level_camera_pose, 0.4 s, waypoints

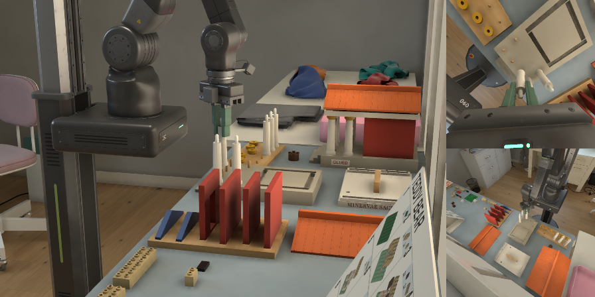R -7 369 1502, 0 100 0, 68 0 -73, 18. Base. Camera 521, 0 27 96, 100 1 0
R498592626500600500568500427018 B500500500

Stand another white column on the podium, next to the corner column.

R498595625501600500568500427000
